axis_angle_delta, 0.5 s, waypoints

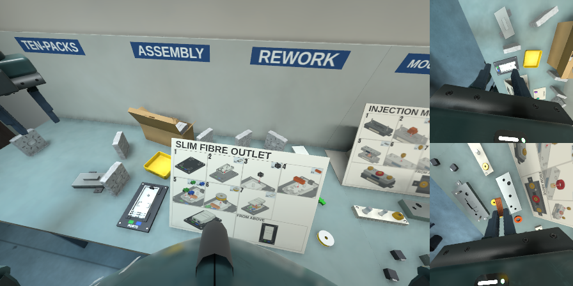R 301 -682 215, 1 0 -100, 91 -42 1, 10. L 391 383 325, 1 -1 -100, 77 -64 1, 45. Base. Head 0 43. Camera 112 1 524, 73 0 -68, 0 -100 0

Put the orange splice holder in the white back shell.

right position: 0.0 -0.1 -0.1; rotation: 0.99 0.17 0.02 0.4; gripper: 0.7
left position: 0.1 -0.1 0.0; rotation: 0.77 0.63 -0.09 0.1
base: -0.5 2.4 2.9
